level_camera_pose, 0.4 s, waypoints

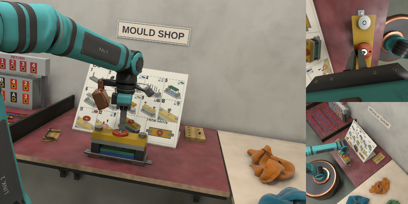R -70 330 924, 0 100 0, 4 0 -100, 9. Base. Camera 444, 3 24 97, 99 -11 0
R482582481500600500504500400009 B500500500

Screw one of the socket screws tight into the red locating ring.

R483582481500600500412500452000
